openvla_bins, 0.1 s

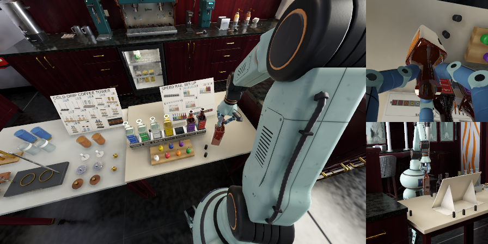R 218 0 696, -2 65 76, -99 -11 7, 21, tips 0 -19 145, 16 10 145, -15 8 145. Base. Camera 1552, 0 -63 -77

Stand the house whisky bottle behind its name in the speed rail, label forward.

113 121 118 124 134 141 11 128 128 128 128 128 128 128 128 128 128 128 128
